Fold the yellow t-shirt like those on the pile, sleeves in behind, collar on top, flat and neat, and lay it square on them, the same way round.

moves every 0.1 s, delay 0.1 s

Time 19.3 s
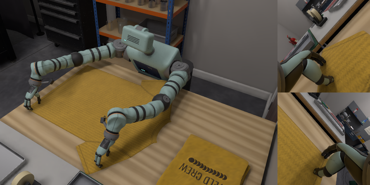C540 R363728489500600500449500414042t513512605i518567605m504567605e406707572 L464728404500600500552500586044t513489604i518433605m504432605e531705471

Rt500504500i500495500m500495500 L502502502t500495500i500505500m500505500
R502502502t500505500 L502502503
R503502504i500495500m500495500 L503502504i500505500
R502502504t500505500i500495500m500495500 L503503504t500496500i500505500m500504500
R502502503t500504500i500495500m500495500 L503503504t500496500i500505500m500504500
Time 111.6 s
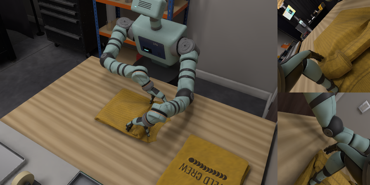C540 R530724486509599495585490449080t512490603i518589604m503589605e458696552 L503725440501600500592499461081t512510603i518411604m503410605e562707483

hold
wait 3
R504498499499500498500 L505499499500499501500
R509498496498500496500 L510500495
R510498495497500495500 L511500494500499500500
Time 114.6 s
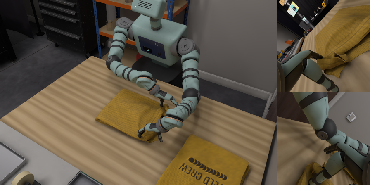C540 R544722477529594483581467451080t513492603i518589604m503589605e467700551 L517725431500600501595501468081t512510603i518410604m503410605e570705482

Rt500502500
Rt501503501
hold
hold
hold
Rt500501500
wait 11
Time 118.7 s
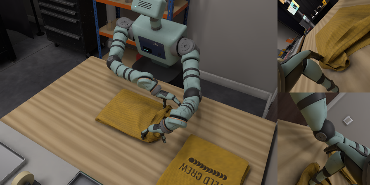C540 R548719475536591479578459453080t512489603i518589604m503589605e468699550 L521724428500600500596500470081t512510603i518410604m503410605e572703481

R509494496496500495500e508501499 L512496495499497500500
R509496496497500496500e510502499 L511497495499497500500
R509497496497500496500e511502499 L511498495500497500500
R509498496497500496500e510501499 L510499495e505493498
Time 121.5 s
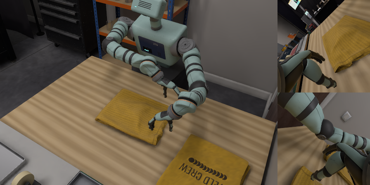C540 R544702479521597486577475442067t513500605i518579606m504582605e463667548 L528701426506600498597494478066t513499605i518421606m504420605e576688477

R481488516507503509500i500503500 L494472511499500498500
R482489515507503508500t500494499 L494474510500500498500
R484491513506503507500 L494478509
R488493511505502506500 L496482508500500499500
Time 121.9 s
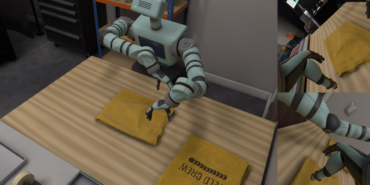C540 R534697485507600496576492436068t512499605i518580606m504580605e460657551 L525689430509600498597491478070t512502605i518419606m504419605e575680476

R493495506503501504500 L498489506
R498498503
hold
hold
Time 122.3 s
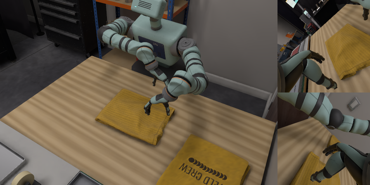C540 R531696487501600500575500434069t513498604i518580606m504580605e459654552 L523685432510599498597490478070t512502605i518419606m504419605e574677476

R494499505499501500500t500504500i500498500m500497500 L493499507t500499499i500501499m500503500
R488499509t500506500i500496500m500495500 L484501513t500493500i500507500m500505500
R484499512500501499500t500506500m500495500 L479502516499500500500t500491500i500509500m500505500
R483500513500502499500t500506500i500496500m500495500 L477502517t500495500i500505500m500505500
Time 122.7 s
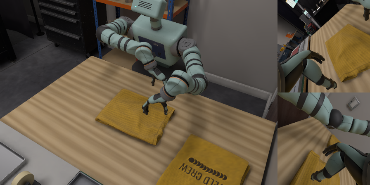C540 R528696489500600499575499434064t513501604i518578606m504578605e456653553 L520685434510599498597490478066t512500605i518421605m504422605e573678476

R481501514499502499500t500504500i500496500m500495500 L475503518t500497500i500503500m500505500
R480501515499502499500i500496500 L472504520500501500500t500497500i500502500m500502500e480510503
R478501515500502499500t500503500i500499500m500499500 L470505521t501488500i500508500m500504500e478511504
R477502516500502499500t500508500i500496500m500498500 L469505522500501501500t500499500i500501500m500501500e479510504
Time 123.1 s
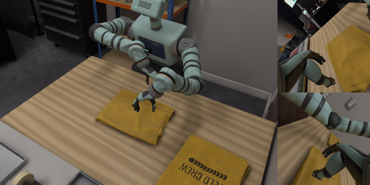C540 R520697494502600498573497431053t513507604i518573606m504572605e446653558 L508688441510599497597489477054t512494605i518428606m504427605e568682477

R476503517500502499500t500499500i500499500m499500500 L468506523e478509505
R475503518500502499500t500498500m499500500 L467507523e476509506
R474503518500502499500m500501500 L466508524499501500500
R474505518500502499500 L465509524
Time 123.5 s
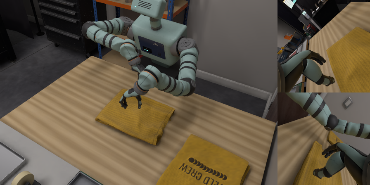C540 R509699500504600497570495429050t513509604i518571606m503571605e435654565 L494691449510599497597490476050t513492605i518429606m504428605e559686478

R474506517499502499500 L465508524
R475506517499502499500 L466510524499501501500
R476507517500502499500 L468511524
R477508517500502499500 L469512523
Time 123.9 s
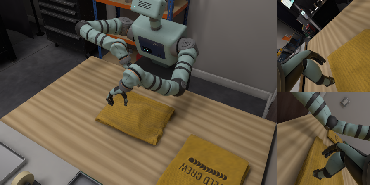C540 R497702507506600496568493427052t513507604i518572606m503572605e424657575 L478696459510599495596489475051t512492605i518429606m504428605e549689482

R478509516500502499500 L470514521e474508515
R479510514500502499500 L471515520500501500500
R481512513500502499500 L474516519
R483513512499502499500 L477517517499501501500
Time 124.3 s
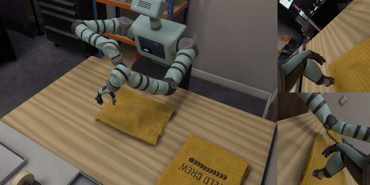C540 R487706513508600495565491425052t513507604i518572606m503572605e416660584 L463703467510599495596489474051t512492605i518429606m504428605e538692487

R486513510499502499500 L481518514
R488513508 L484519512
R491513506500501500500 L489518509
R495512505500502500500 L493516506
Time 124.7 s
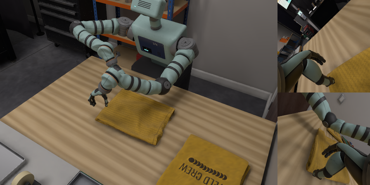C540 R479713517509599494563490423052t513507604i518572606m503572605e412665591 L454712473510599494596489473051t512492605i518429606m504428605e532695492

R498507503 L497509504
R500501501
hold
hold
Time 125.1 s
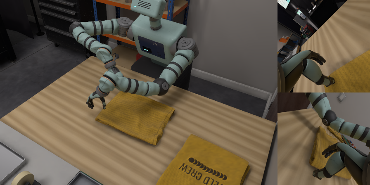C540 R478717518509599494562489422052t513507604i518572606m503572605e411667593 L451716474509599494596489473051t512492605i518429606m504428605e531698493

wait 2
L502499500
R502499500
L502498500
hold
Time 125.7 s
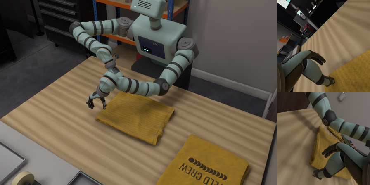C540 R478717518509599494562489422052t513507604i518572606m503572605e411667593 L451717474509599494596489473051t512492605i518429606m504428605e532698493

hold
L502499501
R502504500 L502504501
R502510500500500499500 L502507500499501499500
R501512500 L502507500
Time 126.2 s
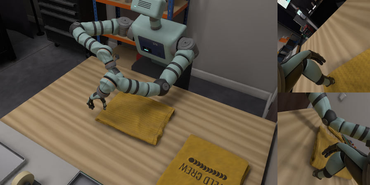C540 R478718518509599494562489422052t513507604i518572606m503572605e411668593 L452718474510599494596489473051t512492605i518429606m504428605e532699493

R501512501 L502505500
R502512501499499499500 L502505500
R502512501 L502505500500500499500
R501512500 L502505501
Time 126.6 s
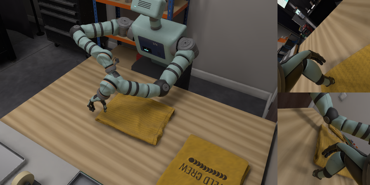C540 R478724518511599493562488423052t513507604i518572606m503572605e411672592 L452721474511599493595488473051t512492605i518429606m504428605e532700493

R502512500 L502504501499500499500
R502508500
R501504501500500500500 L501498501
R501503501 L501499500
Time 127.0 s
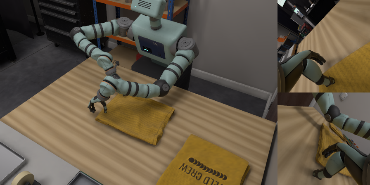C540 R479728518511599493563487423052t512507604i518572606m503572605e411675592 L452723474512599493595486473051t512492605i518429606m504428605e532701494

L501500500
R501502500 L501500500
R501501501
Ri500499500 L501499500
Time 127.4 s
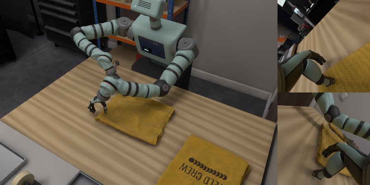C540 R478728518511599493563487423052t512507604i518572606m503572605e411675592 L452724474512599493595486473051t512492605i518429606m504428605e532701494

Rm500500501 L502499501
L502499501
Rt501499501 L501500500
hold
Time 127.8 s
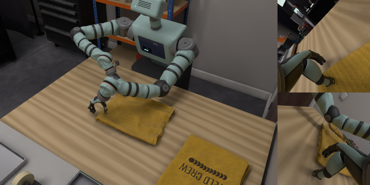C540 R478728518511599493563487423052t512507604i518572605m503571605e410675592 L452724474512599493595486473051t512492605i518429606m504428605e532701494

Ri501499499 L501499501
R501501501t501499500 L502499501
L502500501
hold
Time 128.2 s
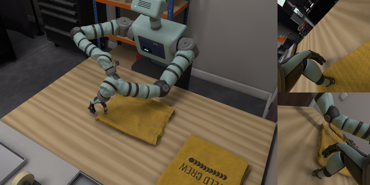C540 R478727518511599493563487423051t513507605i518571605m503571605e411675592 L453725474512599493595486473051t512492605i518429606m504428605e532701494

Rm500501500 L501499500
Ri499500501
hold
Rt501498499
hold
L501499501
L501501501
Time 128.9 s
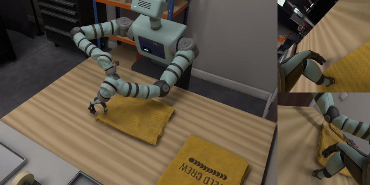C540 R478728518511599493563487423052t513507604i518572605m503572605e410675592 L452725473512599493595486473051t512492605i518429606m504428605e532702494

L502504501
L502504501
L501502500
Rt500500501 L501501501
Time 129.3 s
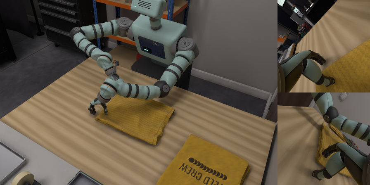C540 R478728518512599493562487423053t513506604i518572605m503572605e410676592 L453727474512599493595486473051t512492605i518429606m504428605e533703494

Rm501501501 L501500501
hold
hold
Rt500501500i500499500 Lt500501500
Rm500501500
Rt499501500
hold
Ri501500500 Lt501501499
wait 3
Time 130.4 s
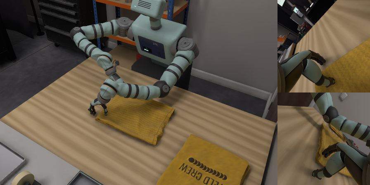C540 R478728518511599493562487423053t513507605i518572605m504572605e410675592 L452727474512599493595486473052t513493604i518429606m504428605e533703494

hold
R502501499t499502500i500497500m500497500 L503499500t500495501i500502500m500503500
Rt499504500i500495500m500495500 L504499500t500493501i500504500m500505500
R503501498m500495500 L504499500i500505500
R503500498t500504500i500495500m500495500 L504499500t500495500i500505500m500505500
